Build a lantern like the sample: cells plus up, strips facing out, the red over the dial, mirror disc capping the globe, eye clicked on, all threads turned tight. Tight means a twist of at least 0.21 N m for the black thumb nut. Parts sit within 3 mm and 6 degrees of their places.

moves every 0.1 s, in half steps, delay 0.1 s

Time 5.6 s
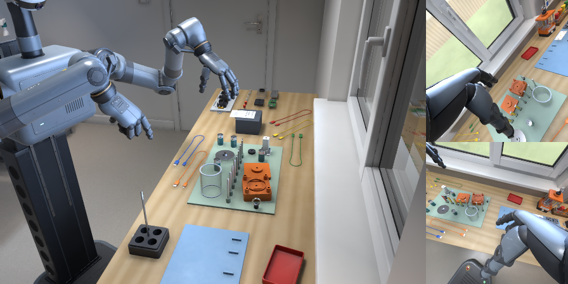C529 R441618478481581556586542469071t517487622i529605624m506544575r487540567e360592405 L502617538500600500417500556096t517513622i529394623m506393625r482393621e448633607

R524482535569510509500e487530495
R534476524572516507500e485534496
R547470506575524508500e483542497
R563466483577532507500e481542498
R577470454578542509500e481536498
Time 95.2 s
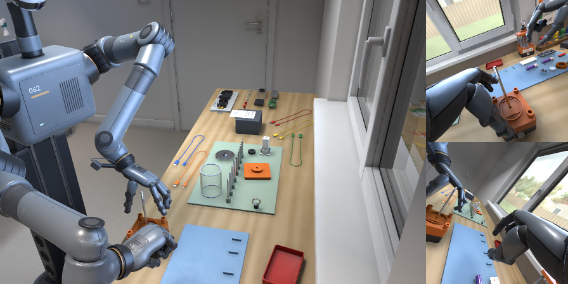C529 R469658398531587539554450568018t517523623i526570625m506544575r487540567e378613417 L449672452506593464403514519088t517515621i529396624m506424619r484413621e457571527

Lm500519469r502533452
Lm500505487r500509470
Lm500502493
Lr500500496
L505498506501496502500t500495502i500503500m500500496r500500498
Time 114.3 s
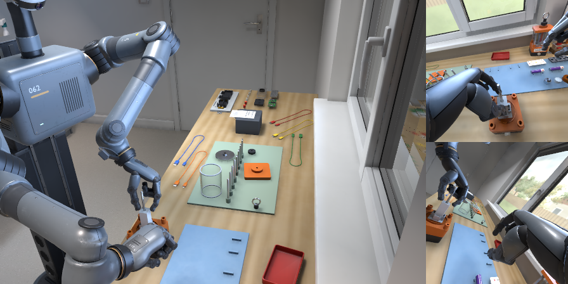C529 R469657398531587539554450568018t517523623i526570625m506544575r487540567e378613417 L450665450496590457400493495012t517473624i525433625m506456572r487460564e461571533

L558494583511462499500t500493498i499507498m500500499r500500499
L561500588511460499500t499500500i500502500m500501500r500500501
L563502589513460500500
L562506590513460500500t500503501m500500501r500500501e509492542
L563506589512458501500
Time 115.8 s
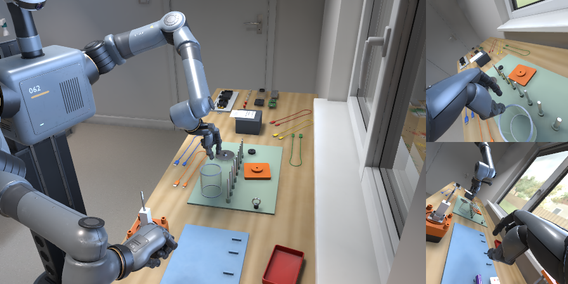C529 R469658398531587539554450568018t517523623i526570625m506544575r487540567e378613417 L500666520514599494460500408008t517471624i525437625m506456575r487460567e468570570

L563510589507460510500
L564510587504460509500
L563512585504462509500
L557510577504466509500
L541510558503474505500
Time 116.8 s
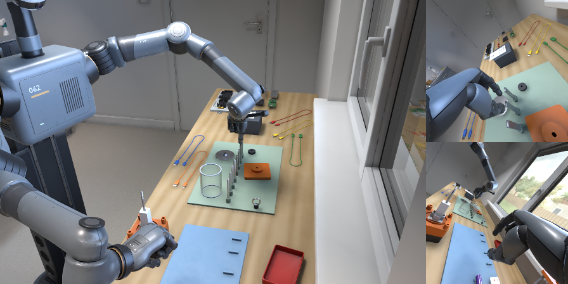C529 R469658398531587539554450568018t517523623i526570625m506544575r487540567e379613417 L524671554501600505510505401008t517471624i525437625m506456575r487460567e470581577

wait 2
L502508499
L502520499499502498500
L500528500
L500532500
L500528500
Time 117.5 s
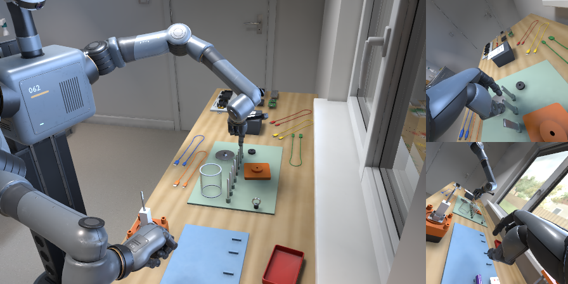C529 R469657398531587539554450568018t517523623i526570625m506544575r487540567e379613417 L524674553502600505509504401008t517471624i525437625m506456575r487460567e470582576

L500520500
L499510498
hold
hold
Lt500496500i500503500
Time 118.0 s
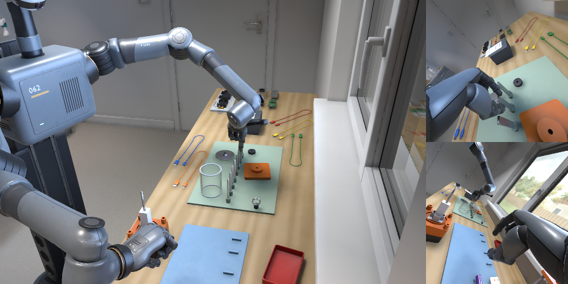C529 R469657398531587539554450568018t517523623i526570625m506544575r487540567e379613417 L524679553502600504509504400008t517471624i525437625m506456575r487460567e471585575

Lt500494500i500505500
Lt500494500i500505500
Lt500495500i500506500
Lt500497499i499504499m500500499
Lt501493497i499508497m500500497r500500498
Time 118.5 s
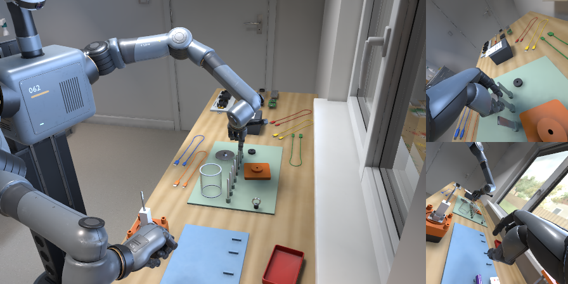C529 R469657398531587539554450568018t517523623i526570625m506544575r487540567e379613417 L524679553502600504509504401002t517467624i525440626m506456575r487460567e471585575

Lt502488496i499511495r500500497
Lm500500497r500500497
Lt502487496i499511495m500500497r500500497
Li499511496m500500497r500500497
Lm500500497r500500497
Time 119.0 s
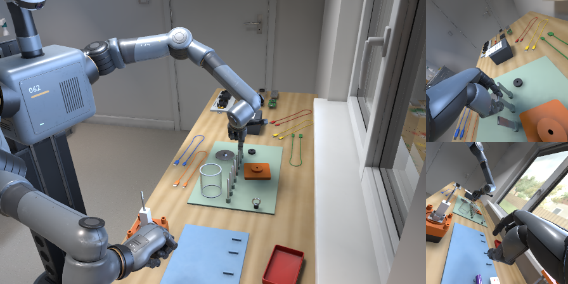C529 R469657398531587539554450568018t517523623i526570625m506544575r487540567e379613417 L524679553502600504509504401000t516466623i525442624m506456571r487460563e471585575

hold
Lt503488497i499512496m500500497r500500497
L500498500
L500488500
L500480500t504488496m500500497r500499498
L500484500
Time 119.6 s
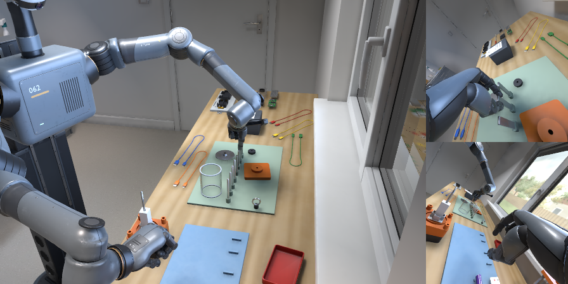C529 R469658398531587539554450568018t517523623i526570625m506544575r487540567e379613417 L524678553502600505509504401000t516465624i525441625m506456566r487460559e471584576

hold
Lm500499499r500499499
hold
hold
hold
L498488501
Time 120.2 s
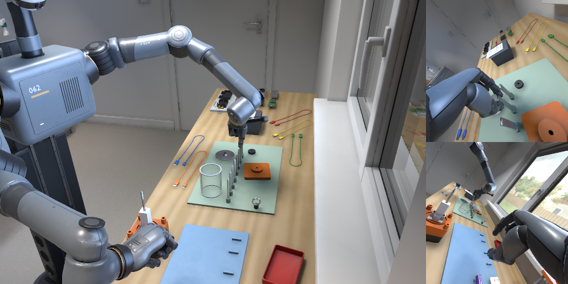C529 R469658398531587539554450568018t517523623i526570625m506544575r487540567e379613417 L524676553502600504509504401000t516465623i525441625m506455564r487458557e470584576

L500478500
L500468500
L499460498
L497444493500498500500e494470505
L491428486500496500500e491462504
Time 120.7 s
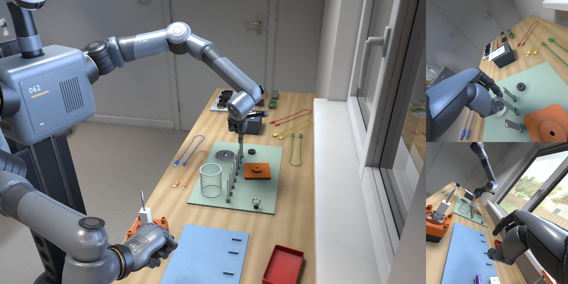C529 R469658398531587539554450568018t517523623i526570625m506544575r487540567e379613417 L524670553502600504509504400000t516465623i525441625m506455564r487458557e470580578

L482416468500490500500
L472412451503484501500
L463422433503480501500
L457436421500476500500
L453448412500472500500
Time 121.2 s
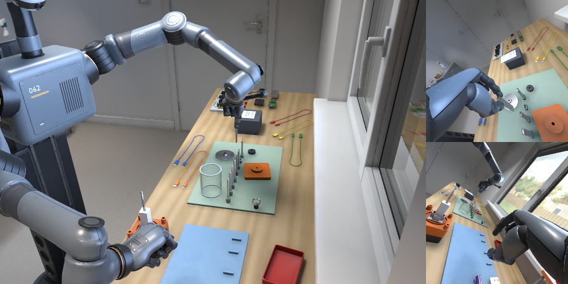C529 R469657398531587539554450568018t517523623i526570625m506544575r487540567e378613417 L518649543501600505520505402000t516465623i525441625m506455564r487458557e468571576

L449458409500472500500
L447468405500470500500
L445474405500470500500e500496431
L445482405501470502500e494492427
L445484405500470500500e494502432
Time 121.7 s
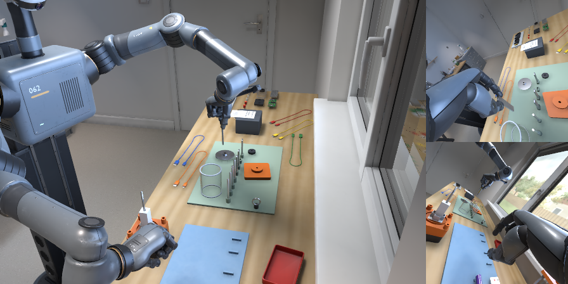C529 R469657398531587539554450568018t517523623i526570625m506544575r487540567e378613417 L504638519500600505545504411000t516465623i525441625m506455564r487458557e468570561

L444490403500468500500e494516436
L444494403500468500500e492520437
L442500404500468500500
L442502404497468499500
L442504404497468499500
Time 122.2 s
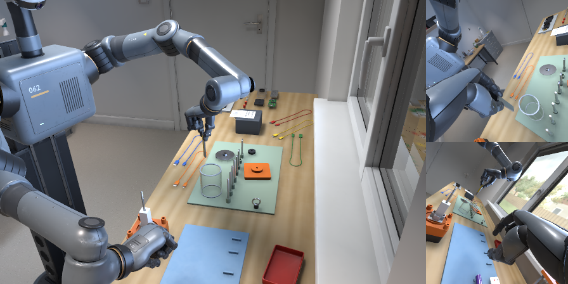C529 R469657398531587539554450568018t517523623i526570625m506544575r487540567e379613417 L489635492498600506569505428000t516465623i525441625m506455564r487458557e466574543

L442508404498468501500
L441512406500466500500
L440514404499466498500
L441518406497466499500
L441520406497466499500t504489497i499513495r500499500
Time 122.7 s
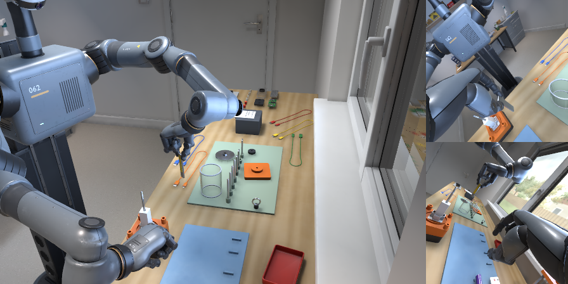C529 R469658398531587539554450568018t517523623i526570625m506544575r487540567e379613417 L473637467497600505588505452000t516465623i525441625m506455564r487458557e460583526

L440524409497464499500
L438528410499464498500
L439536412499462498500
L438546419496460497500
L445560447496460497500
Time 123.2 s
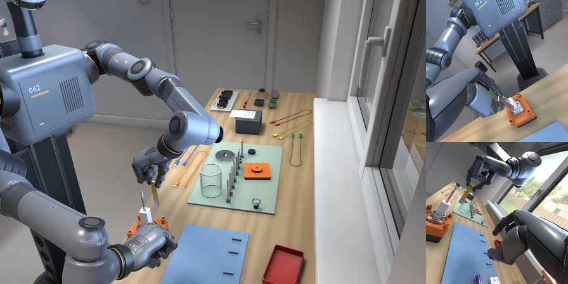C529 R469658398531587539554450568018t517523623i526570625m506544575r487540567e379613417 L456644442495600504598506483001t517466624i525442625m506455564r486457557e448595510

L456566477497464499500
L478552506497478499500
L497532521497490499500
L504514518
L502504508
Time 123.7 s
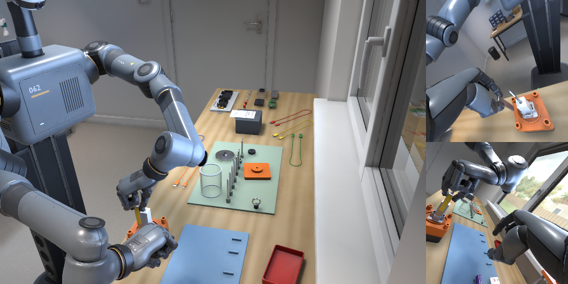C529 R469657398531587539554450568018t517523623i526570625m506544575r487540567e379613417 L447657437495600502600504508001t517466624i525442625m506455564r486457557e453597516

hold
hold
hold
hold
L500502504
L502502508
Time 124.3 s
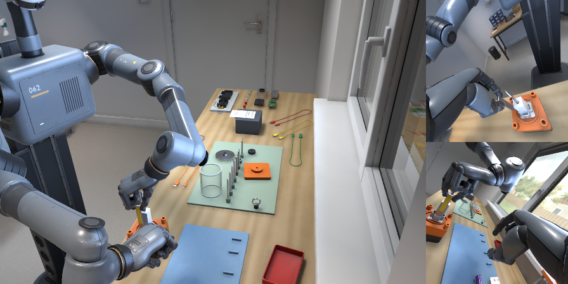C529 R469658398531587539554450568018t517523623i526570625m506544575r487540567e379613417 L447658438495600502600505508001t517466624i525442625m506455564r486457557e455597518

L502502508
L502502508499500498500
L503502510
L503502510
L502502508
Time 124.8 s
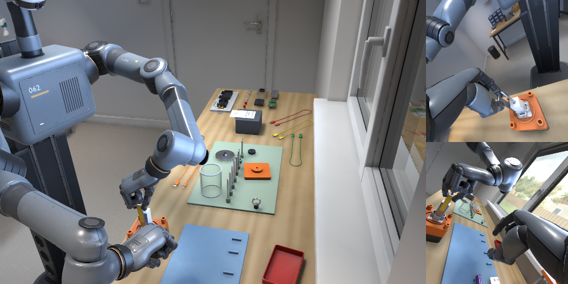C529 R469658398531587539554450568018t517523623i526570625m506544575r487540567e379613417 L448658440496600501600504509001t517466624i525442625m506455564r486457557e457596520

L502502508
L501506506
L501508502
L500510500
L500510500
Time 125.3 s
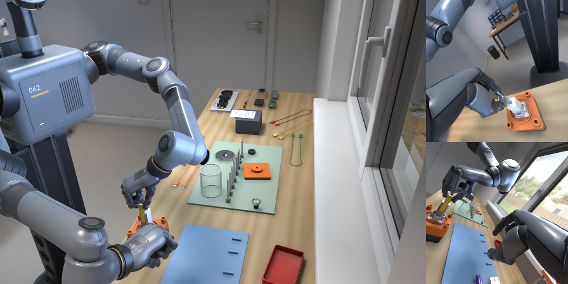C529 R469657398531587539554450568018t517523623i526570625m506544575r487540567e379613417 L448660442496600501600504509001t517466624i525442625m506455564r486457557e458596521

L498510501
L498510501499500498500
L500510500
L501510502
L500510500
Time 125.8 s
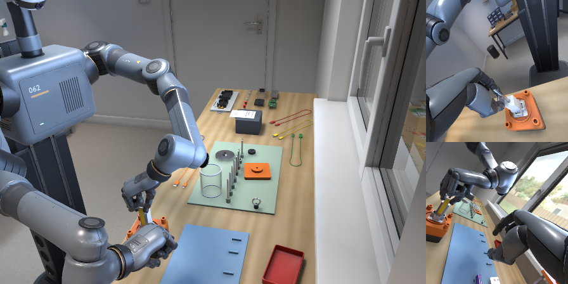C529 R469657398531587539554450568018t517523623i526570625m506544575r487540567e379613417 L448662442497600501600503508001t517466624i525442625m506455564r486457557e457597521

L500510500
L500510500
L500510500
L500500500
hold
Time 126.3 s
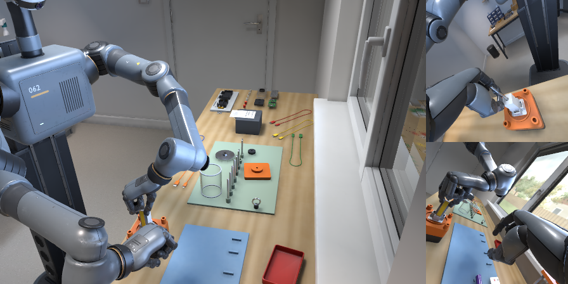C529 R469657398531587539554450568018t517523623i526570625m506544575r487540567e379613417 L448665441497600501600503509001t517466624i524442625m506455564r486457557e457599521

L500500500
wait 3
Lt502490497i499509496
Lt501496499i500504499
Lt500501500i500499500
Li500499500
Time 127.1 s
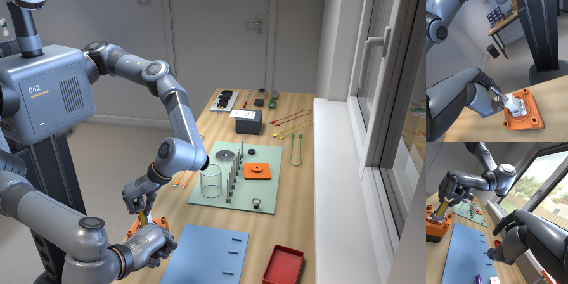C529 R469658398531587539554450568018t517523623i526570625m506544575r487540567e379613417 L448664441497600501600503509002t517466624i525441625m506455564r486457557e457598521

Lt500502500i500499500
Lt500502500i500498500
Lt500504500i500497500
hold
Lm500501505r500502504
Lt501500500m500502507r500502506
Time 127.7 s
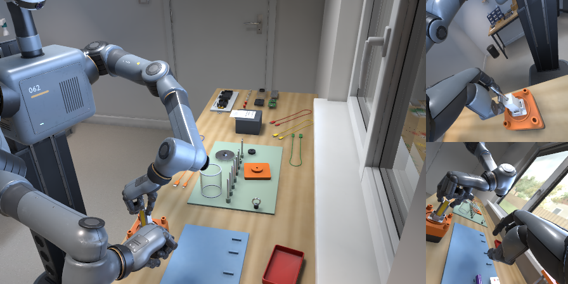C529 R469658398531587539554450568018t517523623i526570625m506544575r487540567e379613417 L448665441497600501600503509009t516471624i525437625m506455564r486457557e457599521

Lm500502507r500502507
Lt500499500m500500506r500501506
Lm500499504
Lm500499503
Lr500500501
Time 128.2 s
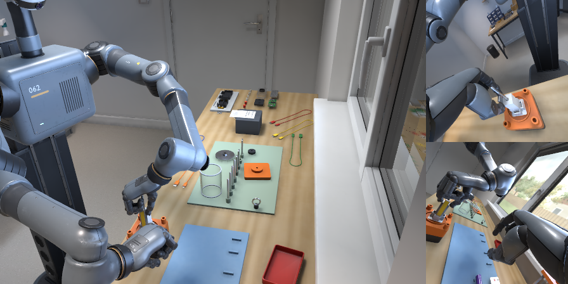C529 R469658398531587539554450568018t517523623i526570625m506544575r487540567e379613417 L448665441497600501600503509008t517471624i525437625m506456574r487460566e457599521

L500498500m500500501r500500501
L500486500
L500468500
L502444495500502500500
L505424491502504499500
L519414506506516499500
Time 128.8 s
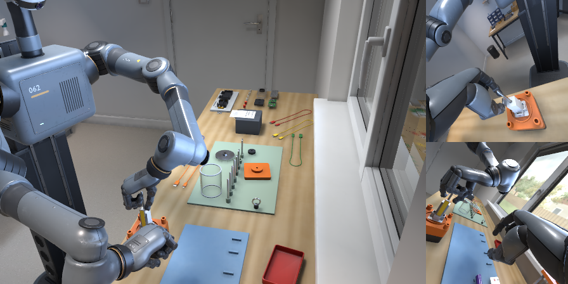C529 R469658398531587539554450568018t517523623i526570625m506544575r487540567e379613417 L449658441497600501600503508008t517471624i525437625m506456575r487460567e458595521

L535416530510528497500
L551436555512536497500
L560460578513540496500
L564482591513542496500
L563494594513542494500
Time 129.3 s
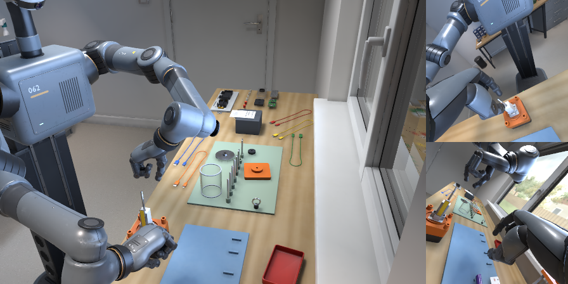C529 R469658398531587539554450567018t517523623i526570625m506544575r487540567e379613417 L458640451501600509598500483007t517470624i525437625m506456575r487460567e457586520

L562504596514542491500
L560510596514540491500
L558516596512540492500
L558518596509540491500e519466553
L558522596509540491500
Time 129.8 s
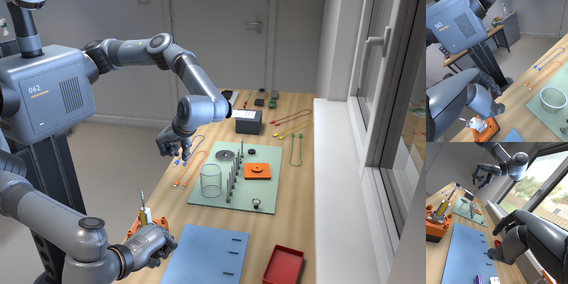C529 R469658398531587539554450568018t517523623i526570625m506544575r487540567e379613417 L475641476514598516585497447007t517470624i525437625m506456575r487460567e463579532

L556524597508538489500
L555528595506538490500
L555530595506538490500
L554534598506538488500
L553536596504536489500
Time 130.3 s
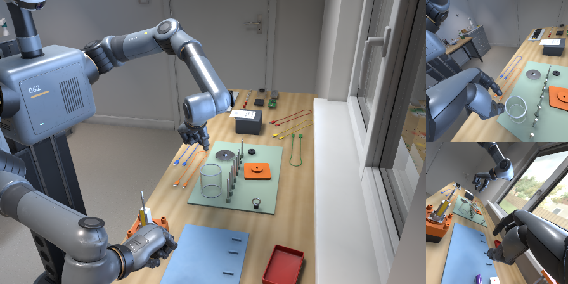C529 R469657398531587539554450568018t517523623i526570625m506544575r487540567e379613417 L491647501529595514561493421007t517470624i525437625m506456575r487460567e467572549

L553536595504536489500e502482568
L551538595502536490500e499484567
L550540594502534490500
L549542592501534488500
L546546586499532489500
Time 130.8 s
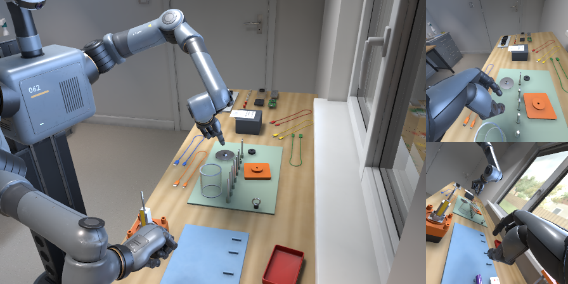C529 R469657398531587539554450568018t517523623i526570625m506544575r487540567e379613417 L507658529543590503528490404007t517470624i525437625m506456575r487460567e467568571

L543548579498528492500e495520571
L531542559499520494500
L517532534500512496500
L506518513501506497500
hold
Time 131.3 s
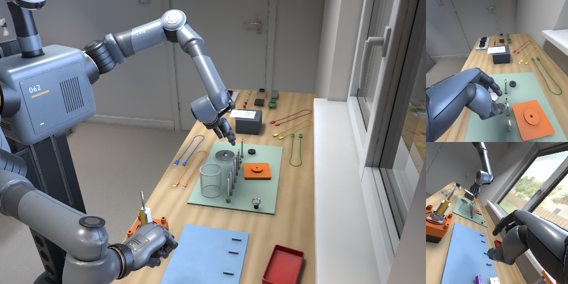C529 R469657399531587539554450568018t517523623i526570625m506544575r487540567e379613417 L516668544548587494508489401007t517470624i525437625m506456575r487460567e466571582

hold
L500500500
hold
hold
hold
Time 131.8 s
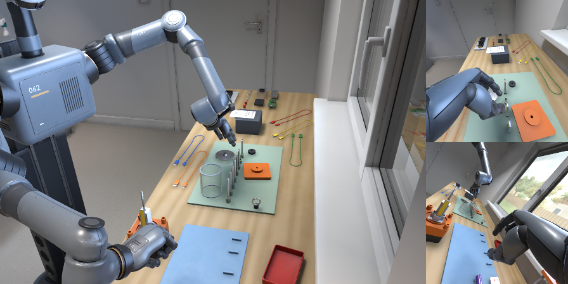C529 R469657398531587539554450568018t517523623i526570625m506544575r487540567e379613417 L516669544548587494507489401007t517470624i525437625m506456575r487460567e467572582

L504506500
L511514499
L520524499
L524530499
L517532498
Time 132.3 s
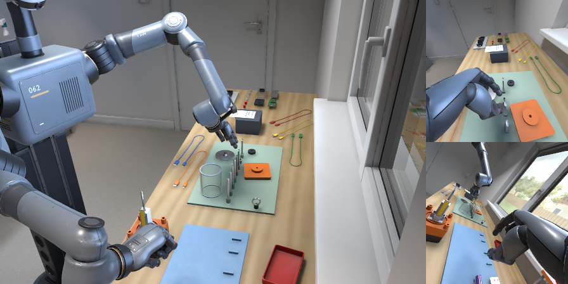C529 R469657398531587539554450568018t517523623i526570625m506544575r487540567e379613417 L519672544548587494507489401007t517470624i525437625m506456575r487460567e468574580

L506530499498500501500
L500524500
L500518500
L500510500
hold
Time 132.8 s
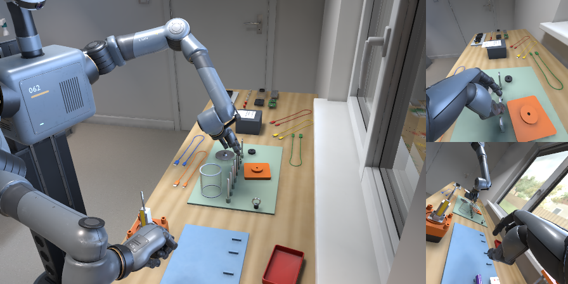C529 R469657398531587539554450568018t517523623i526570625m506544575r487540567e379613417 L521680543548587493508488401007t517470624i525437625m506456575r487460567e469578577

hold
Lt500497500i500503500
Lt500494500i499505500
hold
Lt500495500i499505500
Lt501497499i500504499
